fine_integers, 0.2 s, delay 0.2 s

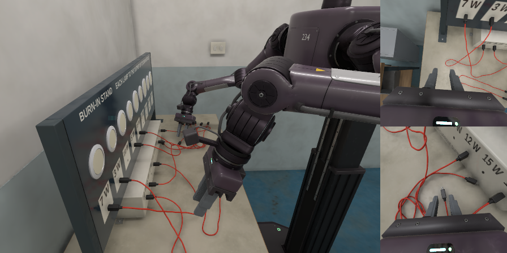R 515 -359 46, 25 48 -84, 89 -45 0, 26. L 466 345 258, 41 0 -91, 0 -100 0, 30. Base. Camera 495 669 596, -3 -90 -43, -100 3 -1
51497,-35894,4639,-23510,-14422,-6989,2600,46550,34489,25842,-30711,11,-6577,2999,0,0,0

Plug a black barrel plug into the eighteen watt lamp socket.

52463,-34526,2263,-22678,-15363,-6722,2600,46633,34523,25789,-30715,11,-6576,2999,-8,1,0
